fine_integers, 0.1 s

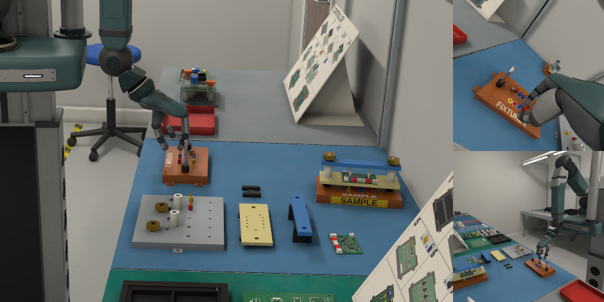R 108 405 60, 1 6 -100, 16 99 6, 9, tips 16 30 124, 15 64 126, 6 44 74. Base. Camera 1737 320 679, -93 12 -36, 11 99 4
10814,40485,6003,2453,31261,1010,885,1567,2973,12413,1504,6366,12575,612,4351,7419,0,0,0

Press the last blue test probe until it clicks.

10817,40421,5711,2467,31251,946,884,1568,2989,12411,1454,6433,12593,568,4381,7371,0,2,0
